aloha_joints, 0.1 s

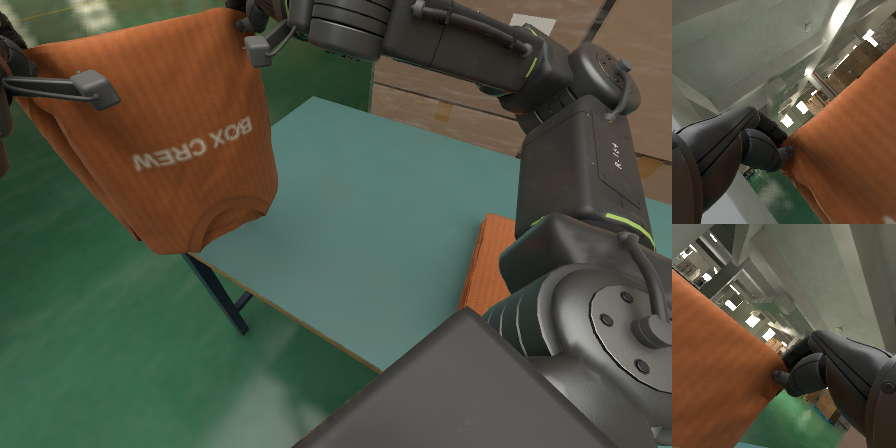R joints 98 64 -70 129 35 -68 67, 546 -199 435, 73 6 -68, 68 6 73, 1, tips 16 38 102, 18 52 107, 4 49 107, -10 41 103, -23 43 92. L joints 148 23 -123 122 43 -69 115, 539 33 436, 73 -4 -68, -68 3 -73, 0, tips 15 -39 102, 16 -53 106, 4 -49 104, -11 -43 102, -23 -45 92. Torso joints 691. Base. Head -35 50. Camera 116 -45 556, 52 -37 -77, -57 -82 0
[2.582, 0.405, -2.148, 2.128, 0.746, -1.198, 2.001, 0.00, 0.015, -0.039, 0.102, 0.016, -0.053, 0.106, 0.004, -0.049, 0.104, -0.011, -0.043, 0.102, -0.023, -0.045, 0.092, 1.709, 1.111, -1.220, 2.249, 0.612, -1.182, 1.169, 0.01, 0.016, 0.038, 0.102, 0.018, 0.052, 0.107, 0.004, 0.049, 0.107, -0.010, 0.041, 0.103, -0.023, 0.043, 0.092, 0.691, 0.000, 0.000, 0.000, -0.610, 0.874]

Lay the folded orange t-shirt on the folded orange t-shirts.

[2.588, 0.440, -2.155, 2.151, 0.720, -1.192, 1.999, 0.00, 0.018, -0.065, 0.085, 0.017, -0.028, 0.096, 0.004, -0.040, 0.100, -0.011, -0.044, 0.102, -0.023, -0.046, 0.092, 1.725, 1.101, -1.224, 2.279, 0.603, -1.221, 1.199, 0.00, 0.018, 0.066, 0.084, 0.016, 0.027, 0.095, 0.004, 0.035, 0.100, -0.010, 0.041, 0.102, -0.023, 0.043, 0.092, 0.690, 0.000, 0.000, 0.000, -0.610, 0.874]
